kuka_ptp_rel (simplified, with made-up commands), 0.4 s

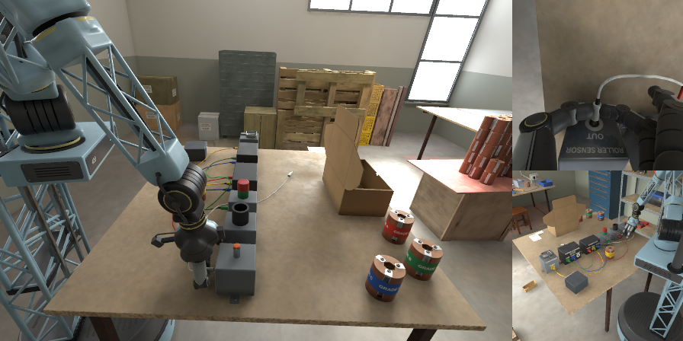R joints 67 45 28 119 -33 21 -99, 488 -368 816, 12 8 -99, 13 99 10, 6, tips 0 -17 157, 30 95 176, 0 12 160, -30 98 175. Torso joints 524. Base. Camera 488 -835 1360, 23 86 -46, 97 -24 4

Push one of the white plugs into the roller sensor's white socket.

PTP_REL {A1 2.11, A2 -0.60, A3 0.69, A4 2.30, A5 -0.98, A6 -2.19, A7 -1.81}
GRIP(3.6)
SET_thumb({thumb_x 0.0, thumb_y 3.1, thumb_z -0.5})
SET_index({index_x 0.0, index_y 28.6, index_z -18.1})
SET_middle({middle_x 0.0, middle_y -2.2, middle_z -1.7})
SET_ring({ring_x 0.0, ring_y 25.4, ring_z -17.8})
SET_base({forward 0.1, left 0.0, turn_left 0.04})
